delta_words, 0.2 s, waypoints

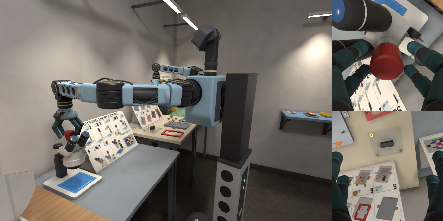R -76 182 1305, 0 100 0, -62 0 -78, 112, tips 19 -66 131, 19 66 131, -19 66 131, -19 -66 131. L -457 290 745, -2 100 5, -100 -1 -10, 48, tips 18 33 131, 19 -32 131, -19 -32 131, -19 32 131. Base. Camera 559, 0 22 97, 100 -1 0

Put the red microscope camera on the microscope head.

R right 0 L right 2 up 16 away 1 close 1t500500500i500500500m500500500r500501500 B500500500
